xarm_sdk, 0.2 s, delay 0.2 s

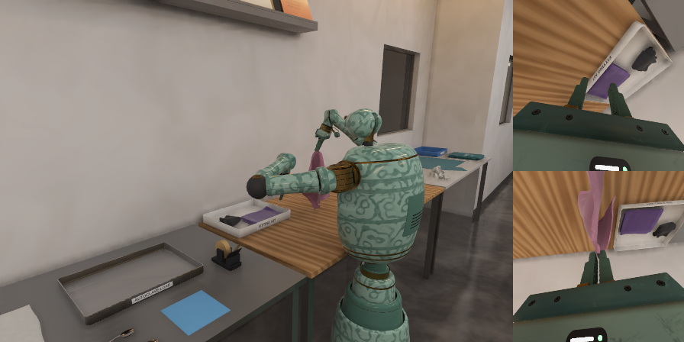R 519 -280 408, 36 8 -93, -17 99 2, 5. L 461 151 230, 39 -15 -91, 88 36 32, 38. Base. Camera -554 1325 706, 68 -70 -22, -71 -70 -1
right.set_servo_cartesian([518.8, -279.9, 407.9, 178.6, 21.7, -170.7])
right.set_gripper_position(41)
left.set_servo_cartesian([460.6, 151.3, 229.6, 160.5, 15.6, 106.8])
left.set_gripper_position(292)
base.move(0.0, 0.0, 0.0)

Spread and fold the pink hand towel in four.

right.set_servo_cartesian([481.7, -251.4, 464.5, 178.2, 23.4, -164.3])
right.set_gripper_position(55)
left.set_servo_cartesian([460.5, 151.4, 229.3, 160.5, 15.6, 106.8])
